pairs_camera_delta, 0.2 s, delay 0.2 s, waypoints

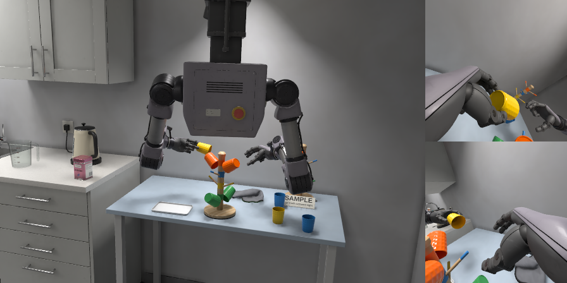R 181 88 1914, -82 51 26, -2 -47 88, 71, tips 15 3 125, 24 89 126, 5 90 126, -11 40 66, -27 38 60. L -73 28 1991, 92 30 -26, -30 11 -95, 43, tips 15 -18 124, 23 -76 125, 5 -75 125, -12 -43 56, -28 -40 51. Base. Camera 1568, 3 -98 -22

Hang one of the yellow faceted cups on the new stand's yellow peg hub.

R: position x=+71 y=+70 z=-36 rotation rx=-0.1 ry=+13.4 rz=-23.1 grip=+1 thumb thumb_x=+0 thumb_y=+0 thumb_z=+0 index index_x=+0 index_y=+0 index_z=+0 middle middle_x=+0 middle_y=+0 middle_z=+0 ring ring_x=+0 ring_y=+0 ring_z=-1 little little_x=+0 little_y=+0 little_z=+0 | L: position x=-2 y=+64 z=-13 rotation rx=+3.8 ry=+9.8 rz=+15.3 grip=-15 thumb thumb_x=+1 thumb_y=-12 thumb_z=-2 index index_x=-1 index_y=+6 index_z=-1 middle middle_x=+0 middle_y=+6 middle_z=-2 ring ring_x=+0 ring_y=+1 ring_z=+1 little little_x=+0 little_y=+1 little_z=+0 | base forward=+0 left=+0 turn_left=+0.0
